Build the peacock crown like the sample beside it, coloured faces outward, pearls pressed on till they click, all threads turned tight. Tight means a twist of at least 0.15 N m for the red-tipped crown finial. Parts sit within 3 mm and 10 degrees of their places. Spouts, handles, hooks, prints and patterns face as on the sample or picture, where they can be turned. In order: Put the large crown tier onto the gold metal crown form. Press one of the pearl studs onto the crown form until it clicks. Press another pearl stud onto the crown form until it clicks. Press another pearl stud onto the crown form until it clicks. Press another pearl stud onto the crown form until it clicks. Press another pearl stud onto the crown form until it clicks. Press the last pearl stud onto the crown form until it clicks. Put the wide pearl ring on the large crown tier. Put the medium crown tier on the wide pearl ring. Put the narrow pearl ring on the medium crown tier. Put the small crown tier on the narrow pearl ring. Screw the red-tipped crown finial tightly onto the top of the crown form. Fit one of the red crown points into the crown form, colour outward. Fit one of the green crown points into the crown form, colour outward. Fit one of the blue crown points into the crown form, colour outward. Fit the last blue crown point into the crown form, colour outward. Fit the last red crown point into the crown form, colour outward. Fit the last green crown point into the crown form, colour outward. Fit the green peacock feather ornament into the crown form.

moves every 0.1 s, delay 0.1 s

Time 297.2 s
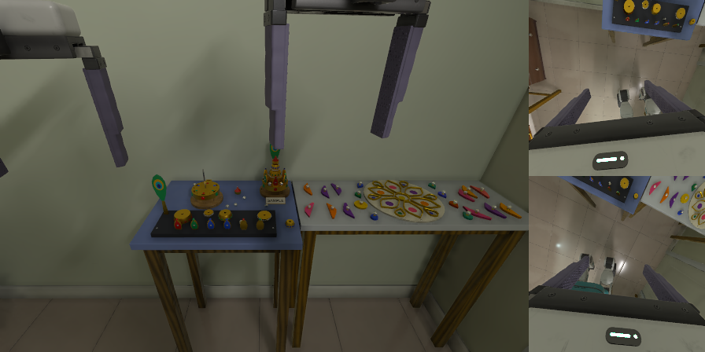C530 R517528318500600500597500526128e576480276 L432538317500600500596500526128e408487247 E485530

hold
B503500496
B511500486
B523499471
R501501502 L501501502 B534499458
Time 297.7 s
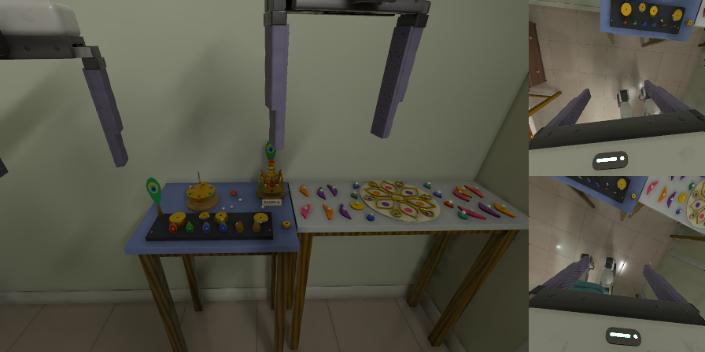C530 R517528318500600500597500526128e576480276 L432538317500600500596500526128e408487245 E485529

B543498447
L501501501 B549497438
B554497432
L501500501 B557497429
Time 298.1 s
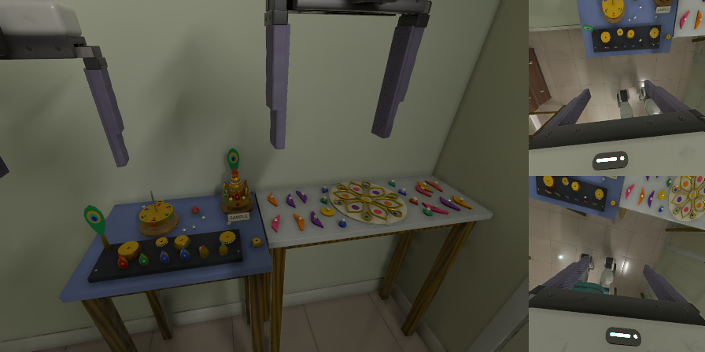C530 R517528318500600500597500526128e576480275 L432538317500600500596500526128e408487242 E485530

L500500501 B557496428
R501500500 B554496431
B549497437
B542498446
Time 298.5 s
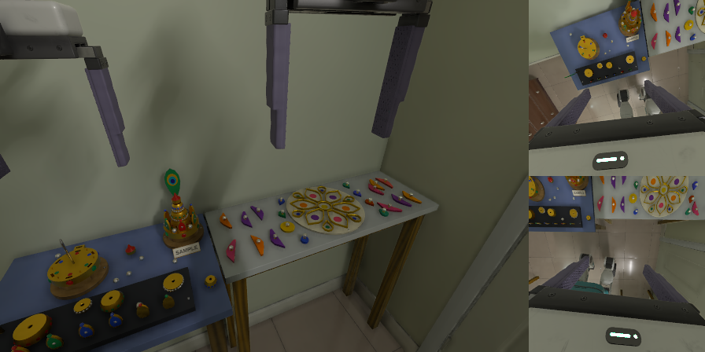C530 R517528318500600500597500526128e576480275 L432538317500600499596500526128e408487242 E485530

B534498457
B524499469
R499500499 L500499498 B513500483
L498499497
